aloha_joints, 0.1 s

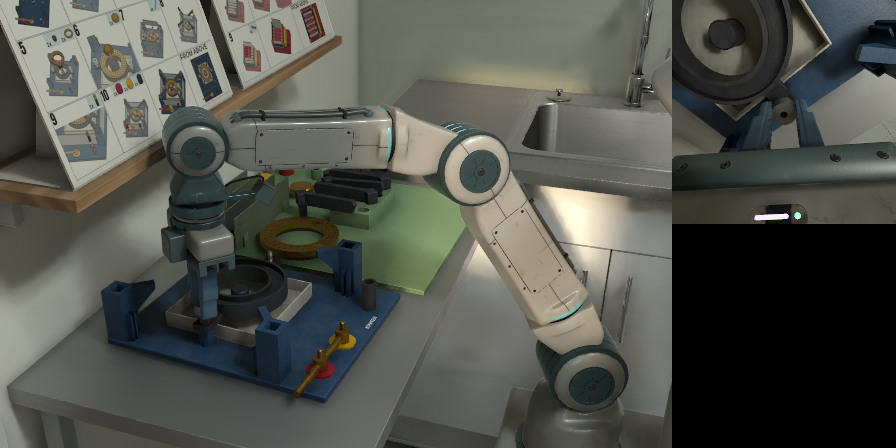R joints -20 25 18 61 -9 93 -14, 532 277 78, 4 0 -100, -77 64 -3, 23. Torso joints 107. Base. Camera 58 1060 623, 31 -84 -43, -94 -34 -1
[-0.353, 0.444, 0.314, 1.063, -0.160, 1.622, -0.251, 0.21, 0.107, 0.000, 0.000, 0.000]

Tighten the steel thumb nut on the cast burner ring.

[-0.402, 0.426, 0.231, 1.080, -0.129, 1.597, 0.186, 0.00, 0.107, 0.000, 0.000, 0.000]
